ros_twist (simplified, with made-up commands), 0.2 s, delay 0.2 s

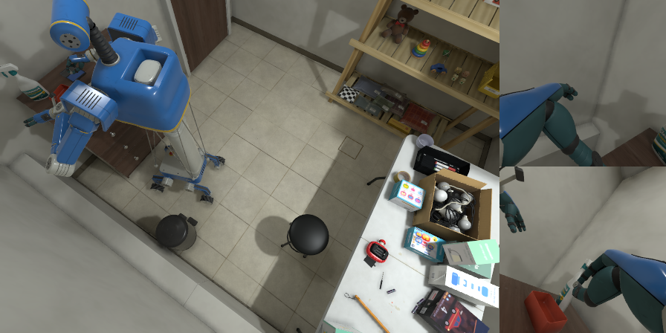R 569 -147 368, 54 55 -64, 54 37 76, 0, tips 16 38 123, 17 61 125, 6 45 63. L 565 188 380, 76 -32 -57, -47 -87 -14, 96, tips 16 31 112, 21 -124 112, 4 -124 114. Base. Camera -724 689 1531, 7 -38 -92, -97 -23 2

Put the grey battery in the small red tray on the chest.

right_twist: {linear: {x: 0.073, y: 0.073, z: -0.034}, angular: {x: -0.52, y: 0.07, z: 0.43}}
right_gripper: {position: 0.000}
right_thumb: {thumb_x: 0.000, thumb_y: 0.000, thumb_z: 0.000}
right_index: {index_x: 0.000, index_y: 0.000, index_z: 0.000}
right_middle: {middle_x: 0.000, middle_y: 0.000, middle_z: 0.000}
left_twist: {linear: {x: 0.000, y: 0.000, z: 0.000}, angular: {x: 0.00, y: 0.00, z: 0.00}}
left_gripper: {position: 0.096}
left_thumb: {thumb_x: 0.000, thumb_y: 0.000, thumb_z: 0.000}
left_index: {index_x: 0.000, index_y: 0.000, index_z: 0.000}
left_middle: {middle_x: 0.000, middle_y: 0.000, middle_z: 0.000}
cmd_vel: {linear: {x: 0.000, y: 0.000}, angular: {z: 0.00}}
